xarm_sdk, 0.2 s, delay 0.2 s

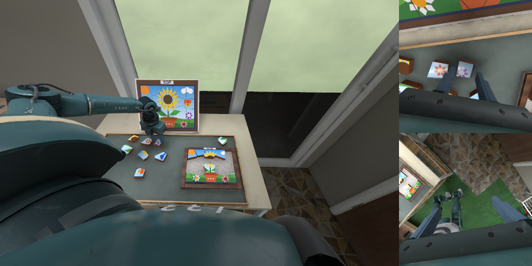R 361 -316 1281, 0 0 -100, 0 -100 0, 110. L 395 480 819, -1 0 -100, 18 -98 0, 45. Base. Head 32 46. Camera 97 42 1369, 59 37 -72, 53 -85 0
right.set_servo_cartesian([361.5, -316.2, 1281.0, -179.9, 0.0, 0.0])
right.set_gripper_position(850)
left.set_servo_cartesian([395.3, 480.0, 819.0, 179.9, 0.3, 10.2])
left.set_gripper_position(346)
base.move(0.0, 0.0, 0.0)
head.move(31.9, 46.0)

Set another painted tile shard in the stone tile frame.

right.set_servo_cartesian([361.7, -316.1, 1281.0, -180.0, 0.0, 0.0])
left.set_servo_cartesian([396.4, 479.8, 800.5, 180.5, 0.0, 10.2])
base.move(-0.2, 0.2, 0.0)
head.move(31.9, 45.9)
